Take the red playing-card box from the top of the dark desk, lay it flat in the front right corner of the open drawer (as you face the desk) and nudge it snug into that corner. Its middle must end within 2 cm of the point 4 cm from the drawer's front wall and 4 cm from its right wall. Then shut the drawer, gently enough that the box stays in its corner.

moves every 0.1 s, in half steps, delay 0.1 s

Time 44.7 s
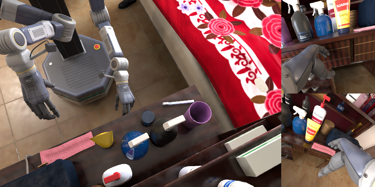C571 R431682305515599498525494403096t515488623i521606624m504606625r487607622l472604602e428686384 L486753312480575437448547572059t514490624i524416625m506416625r491460566l479461560e457730436

L507492493
L507492493m500486500
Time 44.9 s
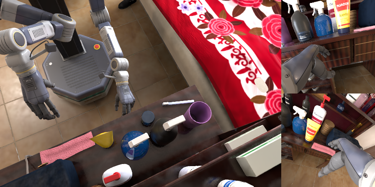C571 R431682305515599498525494403096t515488623i521606624m504606625r487607622l472604602e428686384 L486753312480575437448547572059t514490624i524416625m506416625r491460566l479461560e457730436

L507494493
L507494493
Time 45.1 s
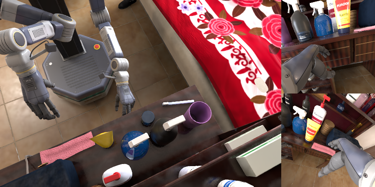C571 R431682305515599498525494403096t515488623i521606624m504606625r487607622l472604602e428686384 L487753312480575437448547572059t514490624i524416625m506416625r491460566l479461560e458730436

L507492493
L507492493
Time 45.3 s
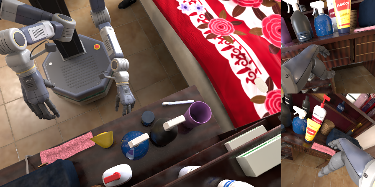C571 R431682305515599498525494403096t515488623i521606624m504606625r487607622l472604602e428686384 L487753311480575437448547572059t514490624i524416625m506416626r491460566l479461560e458730436

L508494491
L507494490
hold
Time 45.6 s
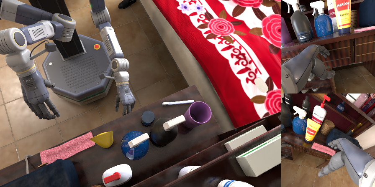C571 R431682305515599498525494403096t515488623i521606624m504606625r487607622l472604602e428686384 L487753311480575436448547571059t514490624i524416625m506417626r491460566l479461560e458730435

hold
L500494506501500499500t501504500i500497500m500480499
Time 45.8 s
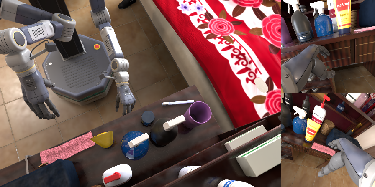C571 R431682305515599498525494403096t515488623i521606624m504606625r487607622l472604602e428686384 L487753311480575436448547571058t514490624i524416625m506418625r491460566l479461560e458730435

L492494523t501512500i500489500m499469497
L482488544t500519499i500481499m499462493
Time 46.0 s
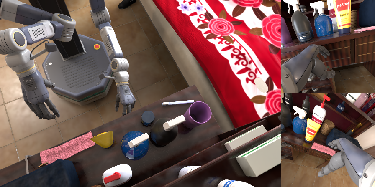C571 R431682305515599498525494403096t515488623i521606624m504606625r487607622l472604602e428686384 L487753312481575436448547571061t515491624i524415625m506414626r491460566l479461560e457730436

L475480560t500517499i500483499m499468492
L471470561m500493499
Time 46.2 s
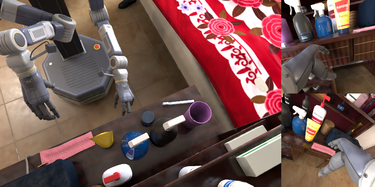C571 R432682305515599498525494403096t515488623i521606624m504606625r487607622l472604602e428686384 L485752316481575436448547571090t515502624i524404625m506389623r491460566l479461560e454730440

L472464554m501512504
L479468541t500501500m501517506
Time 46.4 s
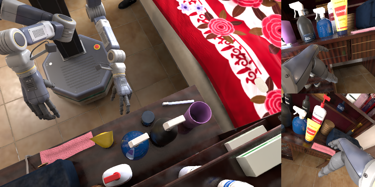C571 R431682305515599498525494403096t515488623i521606624m504606625r487607622l472604602e428686384 L482749323481575437448547571096t515511623i524394624m505376619r491460566l479461560e450729446

L486478526m501512503
L493488513
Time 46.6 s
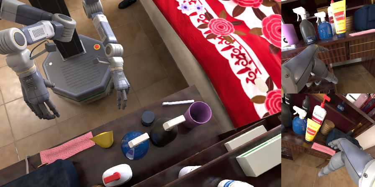C571 R431682305515599498525494403096t515488623i521606624m504606625r487607622l472604602e428686385 L480745327481575437448547571096t515512623i524394624m506388624r491460566l479461560e446729450

hold
L499498501
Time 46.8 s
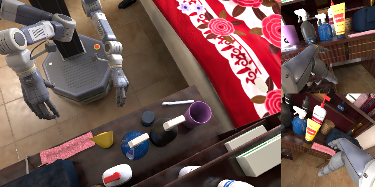C571 R431682305515599498525494403096t515488623i521606624m504606625r487607622l472604602e428686384 L479744329481575437448547571096t515512623i524394624m507393625r491460566l479461560e445728451

hold
hold
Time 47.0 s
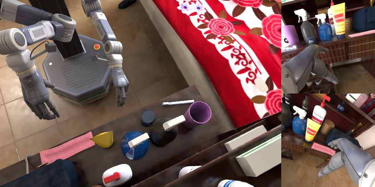C571 R431682305515599498525494403096t515488623i521606624m504606625r487607622l472604602e428686384 L479744329481575437448547571096t515512623i524394624m507394625r491460566l479461560e445728451

hold
hold
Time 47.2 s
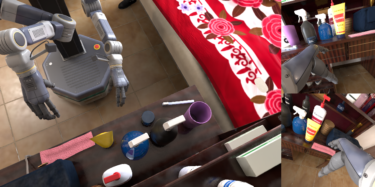C571 R431682305515599498525494403096t515488623i521606624m504606625r487607622l472604602e428686384 L479744329481575437448547571096t515512623i524394624m507394625r491460566l479461560e445728451

hold
hold
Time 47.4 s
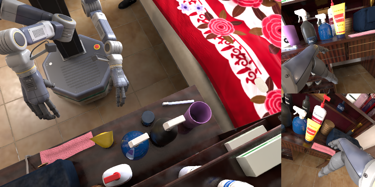C571 R431682305515599498525494403096t515488623i521606624m504606625r487607622l472604602e428686384 L479744329481575437448547571096t515512623i524394624m507394625r491460566l479461560e445728451

hold
hold
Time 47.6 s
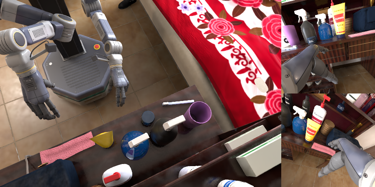C571 R431682305515599498525494403096t515488623i521606624m504606625r487607622l472604602e428686384 L479744329481575437448547571096t515512623i524394624m507394625r491460566l479461560e445728451

done
